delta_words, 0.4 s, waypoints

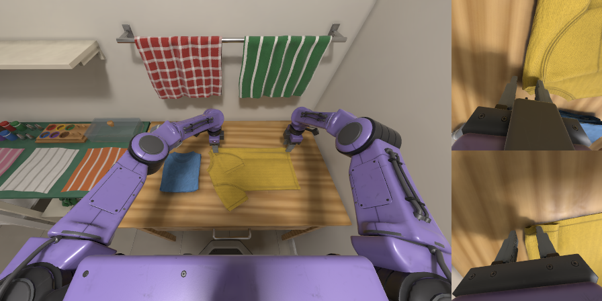R 334 675 508, 0 100 0, 1 0 -100, 39. L -54 675 503, 0 100 0, 2 0 -100, 39. Base. Head 0 54. Camera 1507, 0 81 58, 100 0 0

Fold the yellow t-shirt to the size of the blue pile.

R up 33 near 2 tipaway 0 L up 33 near 2 tipaway 0 B500500500 E501500
